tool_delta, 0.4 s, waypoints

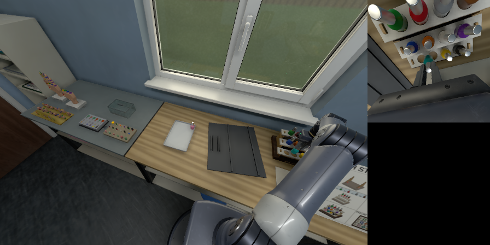R 675 678 404, 0 100 1, 93 1 -35, 14. Base. Camera 810, 0 75 66, 100 0 0

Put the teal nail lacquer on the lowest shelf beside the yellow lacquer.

R500516508499500500495
